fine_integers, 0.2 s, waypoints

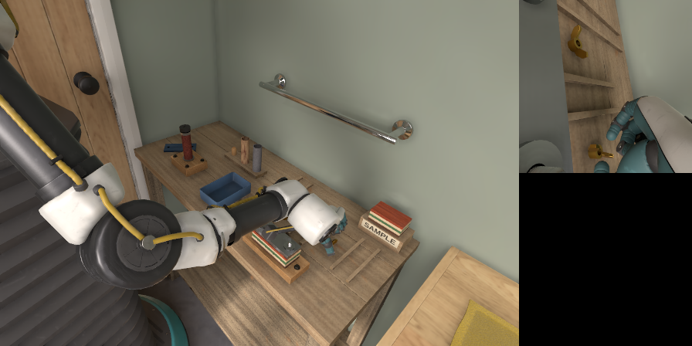R 446 -516 14, 25 -37 -90, 87 49 4, 15, tips 17 26 107, 17 68 108, 6 44 74, -10 40 66, -21 39 59. Base. Camera -67 -632 572, 68 44 -59, 57 -82 4
44551,-51565,1445,13752,23415,-2711,1465,1681,2617,10664,1724,6795,10763,628,4369,7401,-997,4022,6602,-2135,3909,5943,0,0,0

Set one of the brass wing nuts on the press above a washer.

44537,-51551,154,13751,23400,-2718,1473,1684,2599,10671,1659,6744,10765,646,4400,7403,-1004,4026,6526,-2106,3912,5954,-3,6,-2
